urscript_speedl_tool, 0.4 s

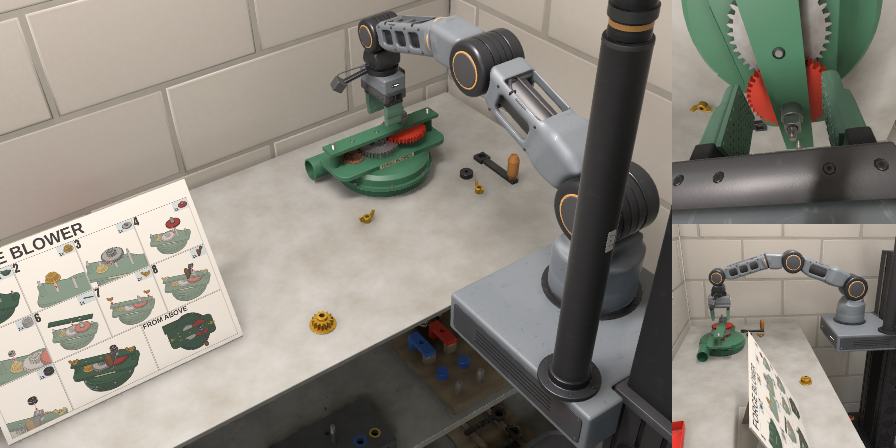R 44 860 1472, 1 100 1, -51 0 86, 58. Base. Camera 1015, -4 62 78, 100 7 0

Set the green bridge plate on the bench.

speedl(in_tool([0.020, 0.000, 0.072, 0.00, 0.00, 0.00]), a=5)
rq_move(98)
set_base([0.000, 0.000, 0.000])
